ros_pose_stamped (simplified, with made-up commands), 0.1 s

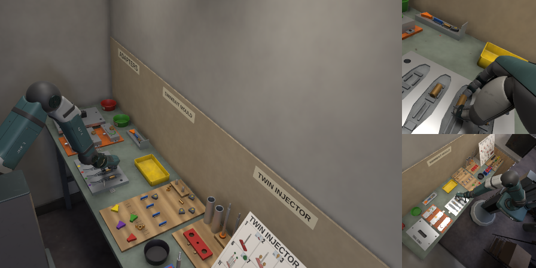R 328 -480 33, 36 1 -93, 0 -100 -1, 10, tips 16 29 124, 16 62 126, 7 45 63. Base. Camera -786 -78 1069, 63 -53 -57, -57 -81 12
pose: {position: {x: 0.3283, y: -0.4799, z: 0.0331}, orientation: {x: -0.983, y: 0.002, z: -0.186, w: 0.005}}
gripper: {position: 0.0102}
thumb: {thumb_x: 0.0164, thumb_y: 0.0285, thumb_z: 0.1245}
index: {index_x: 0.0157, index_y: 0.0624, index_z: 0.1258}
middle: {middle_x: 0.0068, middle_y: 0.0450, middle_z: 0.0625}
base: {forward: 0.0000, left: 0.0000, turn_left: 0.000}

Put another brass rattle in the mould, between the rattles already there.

pose: {position: {x: 0.3284, y: -0.4796, z: 0.0322}, orientation: {x: -0.982, y: 0.002, z: -0.186, w: 0.006}}
gripper: {position: 0.0000}
thumb: {thumb_x: 0.0164, thumb_y: 0.0295, thumb_z: 0.1245}
index: {index_x: 0.0157, index_y: 0.0624, index_z: 0.1268}
middle: {middle_x: 0.0068, middle_y: 0.0450, middle_z: 0.0633}
base: {forward: 0.0001, left: 0.0000, turn_left: 0.000}
